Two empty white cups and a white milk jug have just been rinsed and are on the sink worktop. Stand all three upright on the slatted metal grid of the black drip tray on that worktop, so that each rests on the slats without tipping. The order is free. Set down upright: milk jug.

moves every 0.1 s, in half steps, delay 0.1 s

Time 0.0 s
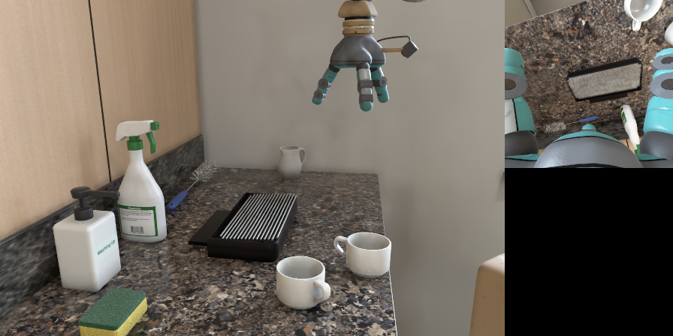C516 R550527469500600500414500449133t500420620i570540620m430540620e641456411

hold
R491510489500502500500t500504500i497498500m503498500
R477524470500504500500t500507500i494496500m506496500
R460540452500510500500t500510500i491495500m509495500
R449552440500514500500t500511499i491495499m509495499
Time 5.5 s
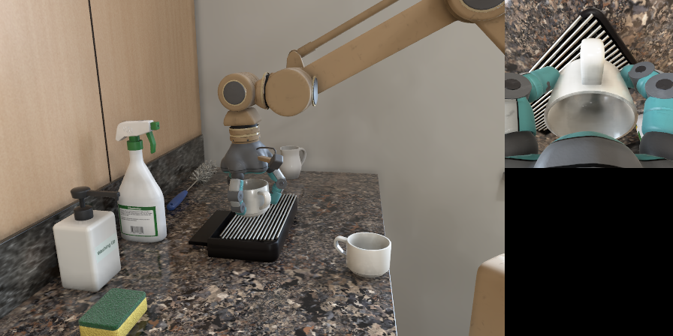C516 R495576457507600498400507494071t500456619i541524619m460523619e586482427

hold
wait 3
R501496497
hold
R502498499
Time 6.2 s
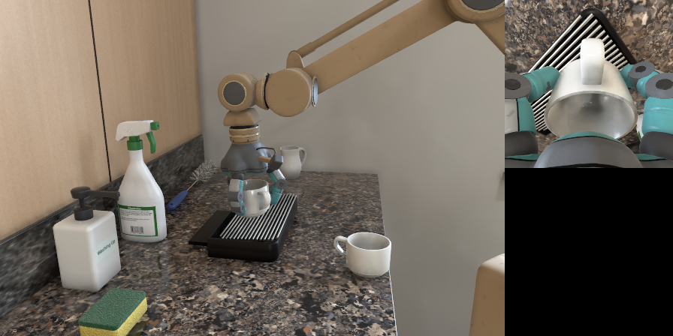C516 R495576457507600498400506494071t500456619i541524619m460523619e586481427

hold
hold
R503514501
R504530500
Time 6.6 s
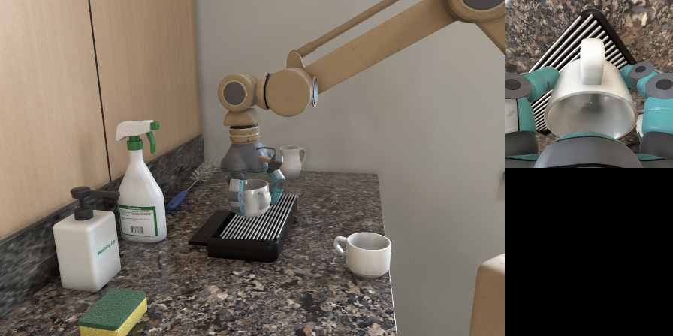C516 R496577457507600498400506494071t500456619i541524619m460523619e586482427

R503532501
R502524499t500518494i476486490m523487490
R503514498t500506498i491495498m509495498
R502508499t500499500i499500500m501500500
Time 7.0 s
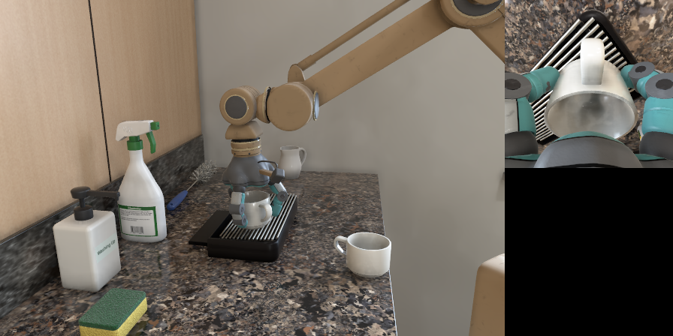C516 R496583457507600498400506494072t500455619i541524619m459523619e584484428

Ri501500500m499500500
hold
Rt500499500
Rt500498500i502501500m498501500
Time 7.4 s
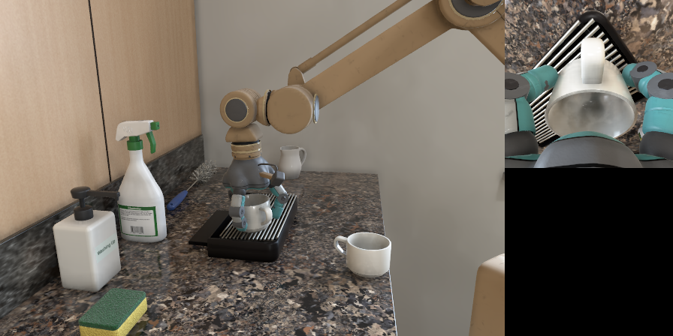C516 R496583457507600498400506494076t500453619i543525620m458525620e584484428

Rt500494500i503502500m496502500
Rt500494500i504502500
Rt500496501i502501500m498501500
R500488500t500498501m499501500
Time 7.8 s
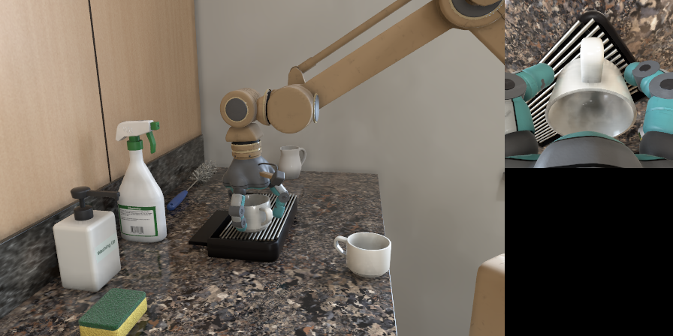C516 R496583457507600498400506494084t500448619i546526620m455526620e584484428

R498466501t500495500i504502500m496502500
R502442499500502500500t500494500i505503500m494503500
R510424494500506500500
R530428484501512502500
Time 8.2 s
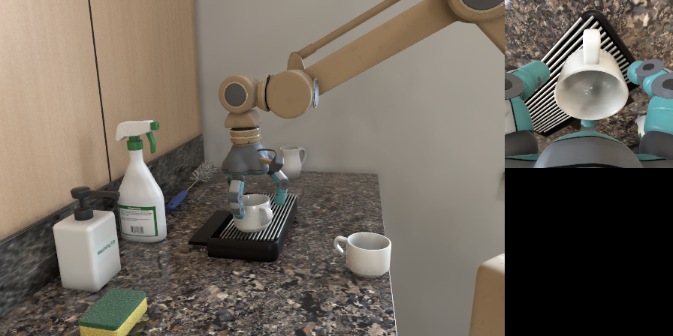C516 R497572456507600498400507496093t500443620i549528620m451528620e588479426

R561456469502520503500
R583482460502524503500t500499500
R591498457501528502500
R591506457501532502500
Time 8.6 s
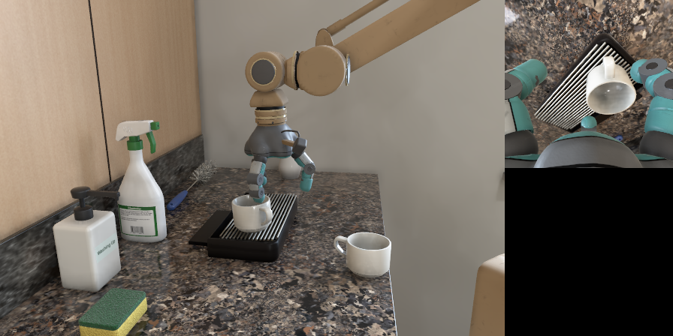C516 R512566448504600499401504513096t500441620i551529620m449529620e603468421

R588510457503532501500
R590510456501532502500
R590512456501532502500
R590516458501532502500
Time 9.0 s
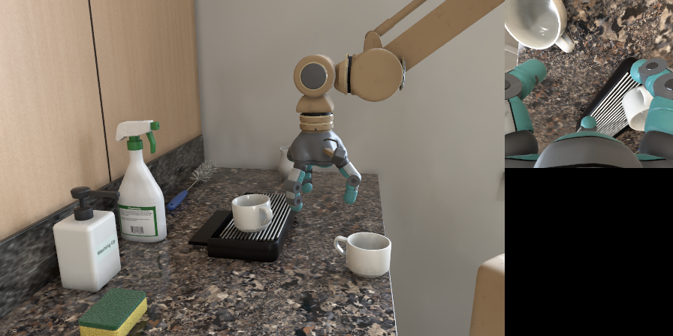C516 R532569439502600500407502537096t500441620i551529620m449529620e618461415

R588522459501528502500
R575530465501524502500
R554542473501518502500
R531540485500512500500
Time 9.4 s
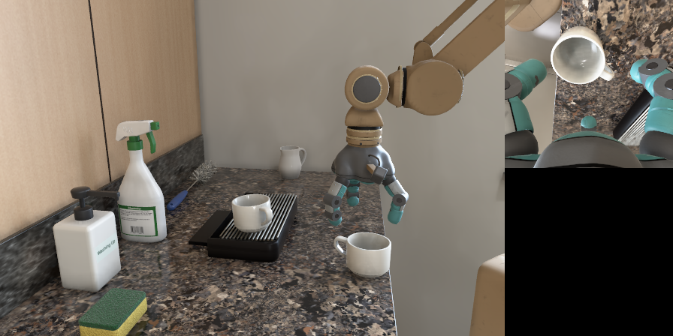C516 R547574432500600501415500552096t500441620i551529620m449529620e626458413

R511520495
hold
hold
R499520498500498500500
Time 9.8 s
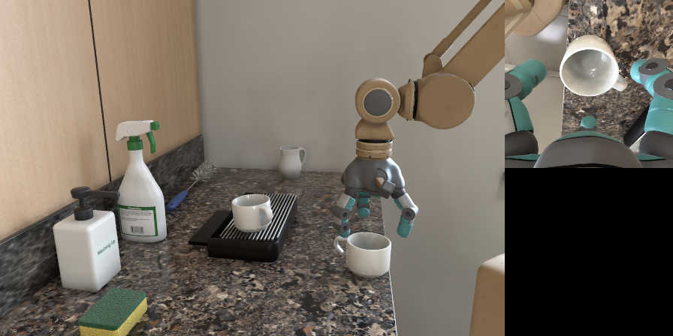C516 R549578431500600501417500555096t500441620i551529620m449529620e625459413

R499542498500496500500t500502500i499499500m502499500
R499558498500496500500t500505500i496498500m504497500
R499562498
R499552498499498498500t500505500i496498500m504497500
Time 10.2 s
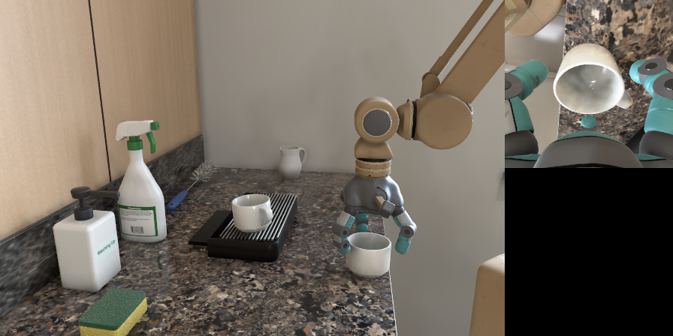C516 R549590430500600501415499553090t500445620i548528620m452528620e614462415

R499538498t500505500i496498500m504497500
R500520500t500505500i496498500m504497500
Rt500505500i496498500m504497500
Rt500505500i496498500m504498500
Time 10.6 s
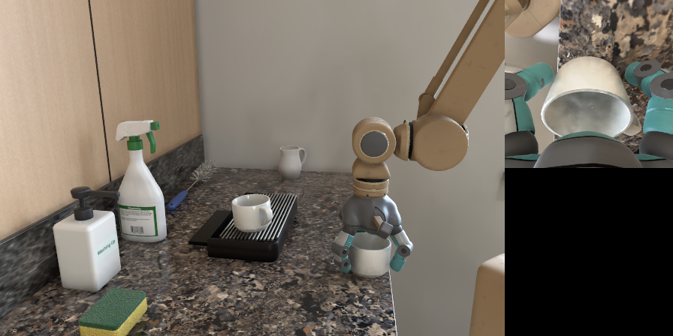C516 R549595430500600500415500553081t500450620i545526620m456526620e608465416

Rt500505500i496497500m504498500
Rt500499500i496497500m504497500
Ri496497500m502499500
Rt500505499i494497499m506497499
Rt500516496i482490494m518490494
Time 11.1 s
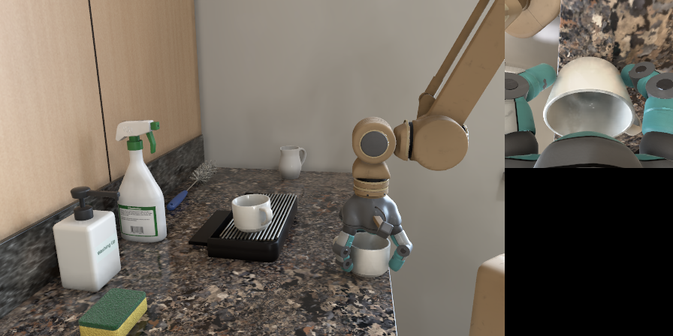C516 R549595430501600500415500553076t500451620i541524620m458524620e608465416

R502496499t500525491i472484486m528484486
R502478499t500525490i470483483m531482483
R498456501
R490436511
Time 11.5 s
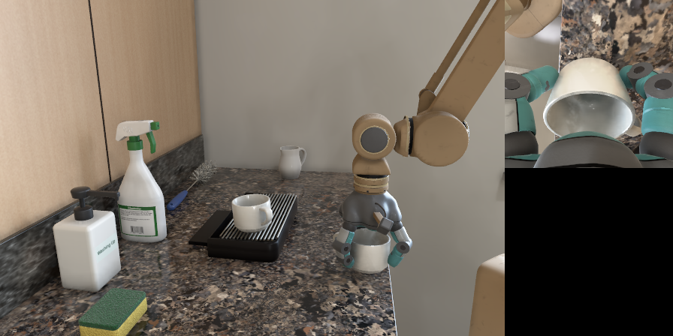C516 R549591430501600500415501553071t500455619i540523619m460523619e613463415

R477422524
R458428543m530483483
R444442558499500498500
R434454567
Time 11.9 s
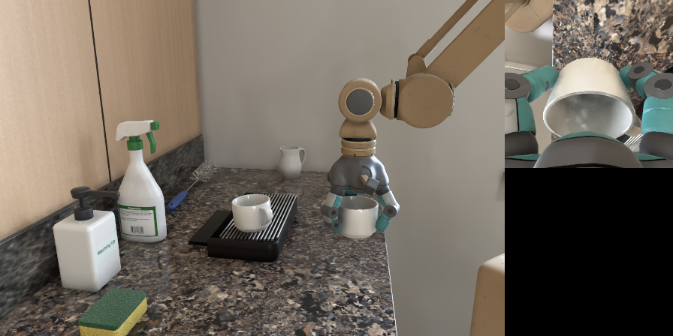C516 R541576439501600499415502553071t500455619i540523619m460523619e619461416

R430458569501500497500
R432462568501500497500
R432462568
R433462570499500498500
